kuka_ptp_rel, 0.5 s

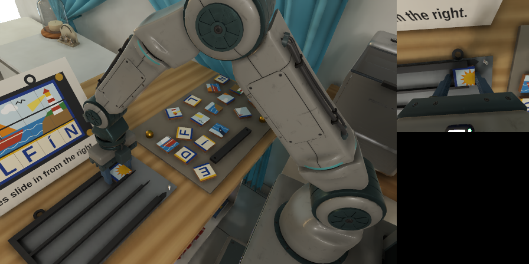R joints -16 38 -9 107 8 36 10, 551 80 19, 0 -1 -100, -13 -99 1, 57. Torso joints 474. Camera 189 395 626, 29 -66 -70, -87 -48 9

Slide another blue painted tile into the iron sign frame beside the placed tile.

PTP_REL {A1 1.86, A2 -6.06, A3 -1.12, A4 2.81, A5 -0.13, A6 3.42, A7 -0.47}
GRIP(61.9)
